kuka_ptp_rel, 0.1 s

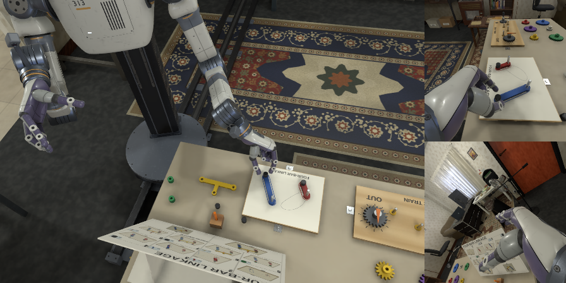R joints 31 1 -20 133 4 -83 96, 553 -35 431, 55 81 -21, 82 -57 -7, 96, tips 15 -12 123, 21 106 124, 4 106 125, -13 107 122, -28 104 102. L joints 0 14 8 106 -20 -73 95, 526 436 52, 56 -2 -83, -5 -100 0, 13, tips 16 -27 125, 15 -65 126, 7 -45 64, -10 -43 57, -22 -41 52. Torso joints 677. Base. Camera 1022 315 949, -58 -3 -82, 9 99 -10

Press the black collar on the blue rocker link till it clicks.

L: PTP_REL {A1 0.03, A2 -0.82, A3 -0.69, A4 0.35, A5 -1.06, A6 -0.41, A7 0.29}
L: GRIP(17.2)
L: SET_middle({middle_x -1.0, middle_y 0.5, middle_z 3.6})
L: SET_little({little_x 1.2, little_y 1.3, little_z 2.6})
